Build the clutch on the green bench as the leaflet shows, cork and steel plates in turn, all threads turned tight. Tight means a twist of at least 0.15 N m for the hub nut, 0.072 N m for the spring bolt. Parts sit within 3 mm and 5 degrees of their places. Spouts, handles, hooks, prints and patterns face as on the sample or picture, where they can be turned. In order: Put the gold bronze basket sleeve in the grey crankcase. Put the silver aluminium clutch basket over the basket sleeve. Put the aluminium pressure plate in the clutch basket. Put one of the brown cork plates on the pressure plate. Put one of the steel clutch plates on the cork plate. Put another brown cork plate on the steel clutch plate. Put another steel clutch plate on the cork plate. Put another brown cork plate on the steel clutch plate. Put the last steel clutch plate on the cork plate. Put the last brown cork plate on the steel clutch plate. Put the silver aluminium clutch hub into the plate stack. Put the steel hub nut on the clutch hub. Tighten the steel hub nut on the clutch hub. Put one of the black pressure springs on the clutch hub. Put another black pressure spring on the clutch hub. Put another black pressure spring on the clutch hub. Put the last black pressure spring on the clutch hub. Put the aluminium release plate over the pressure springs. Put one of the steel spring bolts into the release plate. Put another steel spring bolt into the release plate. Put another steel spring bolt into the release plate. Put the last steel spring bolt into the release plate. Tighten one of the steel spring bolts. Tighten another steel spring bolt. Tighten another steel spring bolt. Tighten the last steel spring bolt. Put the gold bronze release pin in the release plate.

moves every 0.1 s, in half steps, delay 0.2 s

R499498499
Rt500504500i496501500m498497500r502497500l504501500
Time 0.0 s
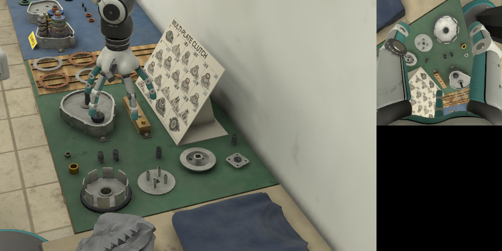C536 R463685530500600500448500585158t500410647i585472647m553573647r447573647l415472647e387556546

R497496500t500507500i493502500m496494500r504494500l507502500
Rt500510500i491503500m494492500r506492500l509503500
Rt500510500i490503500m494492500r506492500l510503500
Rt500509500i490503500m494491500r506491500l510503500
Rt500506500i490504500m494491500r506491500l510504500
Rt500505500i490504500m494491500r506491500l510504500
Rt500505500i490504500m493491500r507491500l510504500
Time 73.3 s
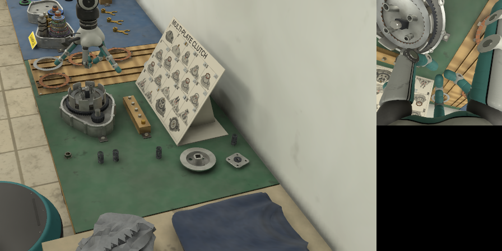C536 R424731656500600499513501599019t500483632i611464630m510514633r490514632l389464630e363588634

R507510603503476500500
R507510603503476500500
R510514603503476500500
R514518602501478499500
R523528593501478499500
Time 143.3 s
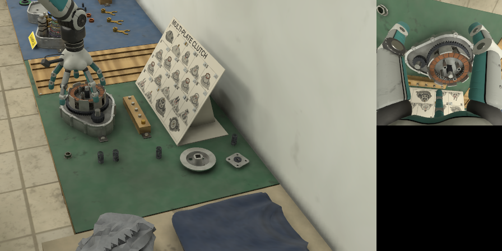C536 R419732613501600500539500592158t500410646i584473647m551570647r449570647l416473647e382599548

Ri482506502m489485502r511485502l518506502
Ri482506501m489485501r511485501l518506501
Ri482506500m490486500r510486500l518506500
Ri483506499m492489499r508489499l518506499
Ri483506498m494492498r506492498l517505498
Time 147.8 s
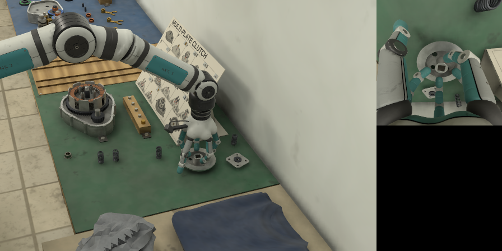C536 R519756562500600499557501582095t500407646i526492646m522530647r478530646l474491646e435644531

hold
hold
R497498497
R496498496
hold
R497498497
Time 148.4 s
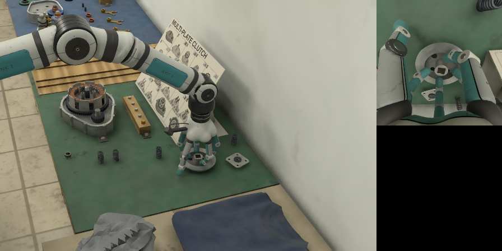C536 R519758562500600499557501582095t500407646i526492646m522530647r478530646l474491646e435646531

hold
hold
Rt500498499
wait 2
Ri496502501m497497501r503497501l504502501
hold
Ri496501500m498496501r502496501l504501500
Ri496501500m498496501r502496501l504501500
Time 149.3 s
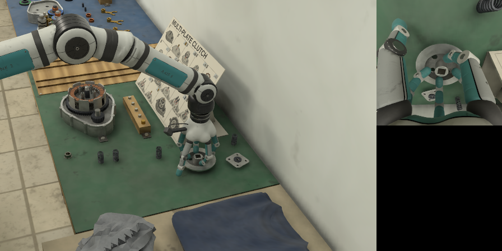C536 R519758562500600499557501582095t500405645i524492647m521529647r479529647l476492647e435645531

Ri496501500m497496500r503496500l504501500
Ri496501500m497496500r503496500l504501500
Ri496501500m496495499r504495499l504501500
Ri496501500m496495499r504495499l504501500
Ri496501500m496495499r504495499l504502500
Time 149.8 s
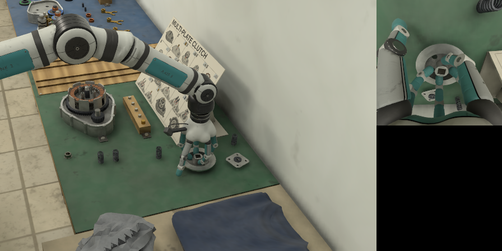C536 R519758562500600499557501582086t500405645i519494647m517524648r483523648l481494647e435645531

Ri496502500m496494499r504494499l504502500
Ri496502500m495494498r505494498l504502500
Rm494493497r506493497
R497498497i494503498m492493496r507493496l505503499
R497488497i492504496m492494496r508494496l507503497
R496474499i491505495m491495496r509494496l509504495
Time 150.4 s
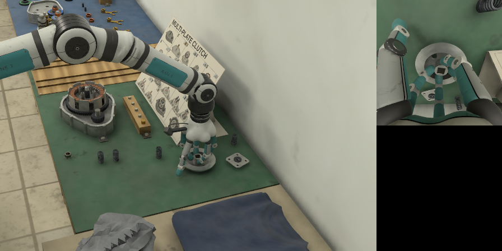C536 R519758562500600499557500582081t500405645i516494649m516520648r484520648l484494649e435645531

R483464503
R467460510
R450450516i495502497m498498498r503498498l506503497
R439442521i493503496m497498498r505497497l509504495
R425442530i491504495r506496497l509505495
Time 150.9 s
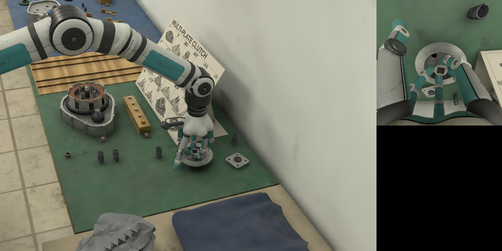C536 R515752563500600499557501582080t500405645i515495649m515520648r484520648l484494649e433638531

R418448537m494496497r508495496
R415456548m492495496r509494496
R417466555m491494496
R415474559500498500500
R415476559500496500500
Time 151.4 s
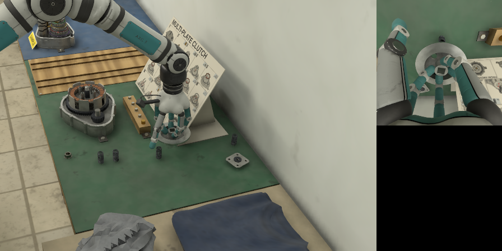C536 R495739572501600499557500582081t500405645i516495649m516520648r485521648l484495649e420618534

R415476559501494501500
R417476561501492501500
R417476561501492501500
R415476562500492500500
R414476561500492500500
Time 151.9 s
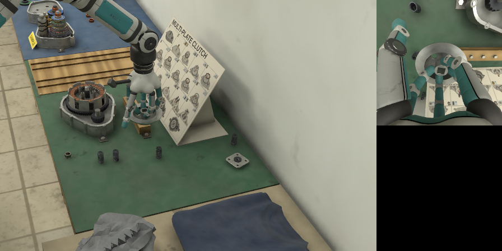C536 R473733589501600499553500585081t500405645i516495649m515520648r485521648l484495649e407608540

R415476559501492501500
R415478559501492501500
R415480559501492501500
R415484559500492500500
R415488557500492500500
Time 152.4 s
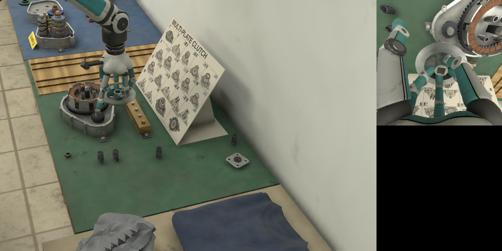C536 R450727606501600500547500588081t500405645i516495649m515520648r485521648l484495649e395603545

R421494551501494501500
R432496542501496501500
R448496532501496501500
R460496523
R477498511
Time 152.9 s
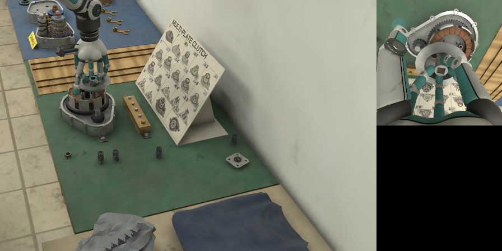C536 R429725621501600499542500591081t500405645i516495649m515520648r485520648l484495649e386602551

hold
hold
hold
R500500497499498501500
R500506497496498504500
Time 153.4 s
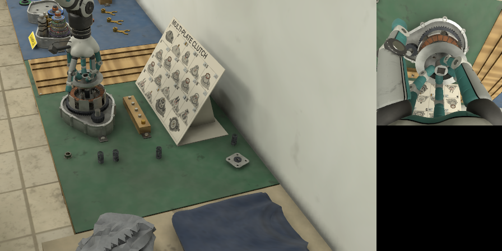C536 R423726624500600500541500591081t500405645i516495649m515520648r485520648l484495649e384602552

R500508497
R500510497
R500512497
R499514496
R499512496
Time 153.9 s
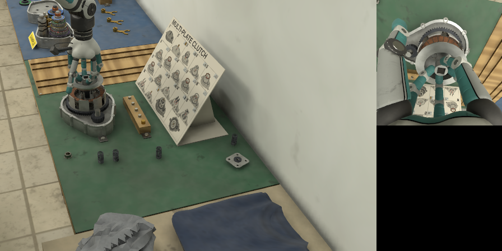C536 R423728624498600498540503592081t500405645i516495649m515520648r485521648l484495649e385604554

R499510496499498499500
R499510499
R499508499500500500500
R500504497
hold
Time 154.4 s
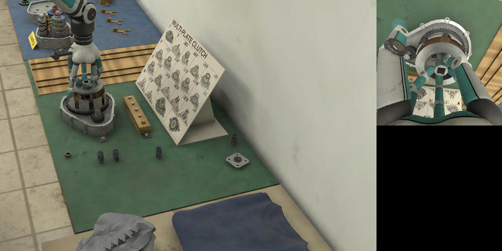C536 R423732624499600497539503592081t500405645i516495649m515520648r485521648l484495649e386606555

hold
hold
R499506499
R499518499
R499522499
R500518497
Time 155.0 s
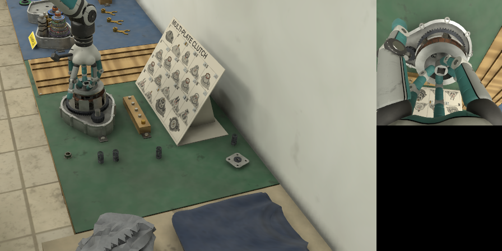C536 R423734624499600497539503592081t500405645i516495649m515520648r485520648l484495649e386606556

R499514496
R499510496
R499504499
hold
hold
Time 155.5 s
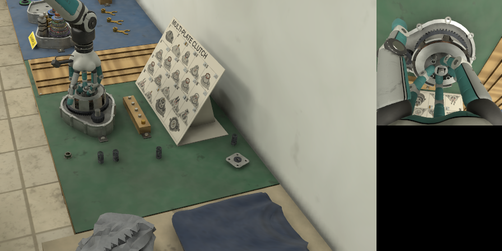C536 R423739624499600497539503592081t500405645i516495649m515520648r485520648l484495649e387609558

hold
Ri504499500m503504499r497504499l496499500
hold
Ri504499500l496499500
R499500496i505498500m503504500r497504500l495498500
Rm503505500r497505500
R500498497i504499500m503505500r497505500l496499500
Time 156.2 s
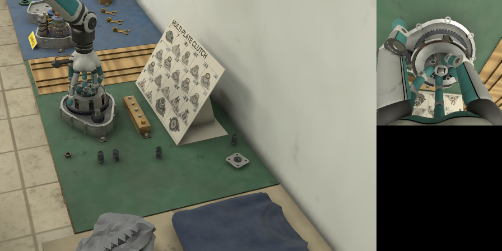C536 R423739624499600497539503592086t500405645i519494648m518523647r483523647l481494648e387609558

Ri502500499m502505500r497504500l498499499
hold
hold
Ri500500499l500500499
hold
